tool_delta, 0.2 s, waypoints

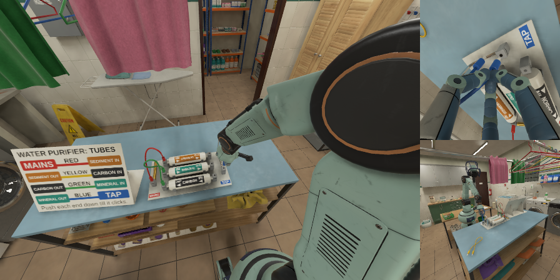R 76 549 404, 1 94 33, -78 22 -58, 0, tips 0 -7 147, 3 3 147, -8 6 147. Base. Head -12 46. Camera 687, 0 72 70, 100 0 0

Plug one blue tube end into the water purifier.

R500500498500500500512t500517490i481487484m521487486 B500499500
